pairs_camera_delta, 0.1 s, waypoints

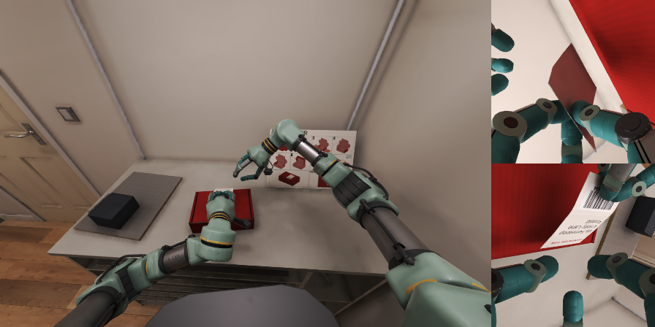R -25 43 654, -69 64 35, -72 -68 -18, 29, tips 0 -23 146, 20 11 146, -19 11 146. L -84 119 603, -8 -26 96, 3 96 27, 0, tips 0 6 147, 7 -5 146, -6 -5 146. Base. Camera 633, 0 -79 -61

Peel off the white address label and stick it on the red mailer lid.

R: position x=-2 y=+0 z=+0 rotation rx=+0.1 ry=-0.1 rz=-0.4 grip=+1 thumb thumb_x=+0 thumb_y=+0 thumb_z=+0 index index_x=+0 index_y=+0 index_z=+0 middle middle_x=+0 middle_y=+0 middle_z=+0 | L: position x=-1 y=+0 z=+0 rotation rx=-0.1 ry=+0.4 rz=+0.1 thumb thumb_x=+0 thumb_y=-16 thumb_z=-9 index index_x=-6 index_y=+11 index_z=-5 middle middle_x=+7 middle_y=+12 middle_z=-6 | base forward=-3 left=-13 turn_left=-0.3
